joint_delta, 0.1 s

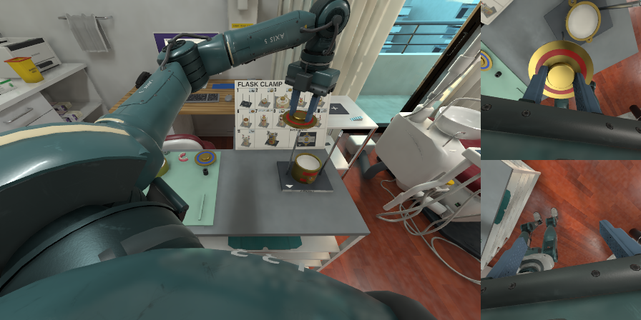R joints -14 134 42 94 -45 103 -148, 373 -303 475, 0 0 -100, 0 -100 0, 110. L joints 97 38 -80 81 -86 105 40, 525 220 293, -1 0 -100, -6 -100 0, 40. Torso joints 493. Base. Head 42 45. Camera 90 55 543, 52 47 -71, 67 -74 0

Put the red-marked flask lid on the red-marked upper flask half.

R502502502495503504499500 L508393474350488474450492 T497 B500500500
